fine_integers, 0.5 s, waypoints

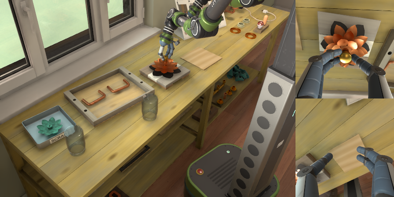R 675 -211 169, 0 0 -100, -31 -95 0, 59, tips 0 -39 145, 12 38 147, -12 37 147. L 567 106 131, -2 -2 -100, -16 99 -2, 22, tips 0 23 145, 12 -15 146, -12 -16 147. Base. Camera -541 1098 1059, 60 -47 -64, -61 -79 1
67491,-21078,16889,-31021,4901,54,5940,0,-3900,14530,1151,3770,14673,-1151,3730,14683,56666,10650,13076,2521,-31145,282,2205,0,2335,14528,1151,-1531,14636,-1152,-1629,14670,0,0,0

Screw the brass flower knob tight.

67518,-21072,16882,-31014,4811,-74,5993,0,-3905,14517,1151,3838,14664,-1152,3767,14686,56675,10854,13082,-16772,-26501,38,763,0,1787,14402,1151,-1252,14535,-1151,-1411,14585,28,-31,-1
